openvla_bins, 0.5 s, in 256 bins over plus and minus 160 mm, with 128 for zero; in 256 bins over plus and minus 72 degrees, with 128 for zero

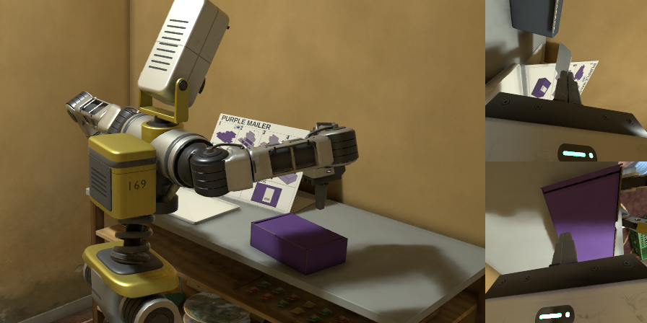R 220 123 1824, -4 96 29, -79 15 -59, 0. L -272 1 2324, 70 -17 69, 4 -96 -28, 0. Base. Camera 768, 5 -96 -28

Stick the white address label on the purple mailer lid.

128 128 128 128 128 128 0 184 149 54 128 132 129 0 128 128 128
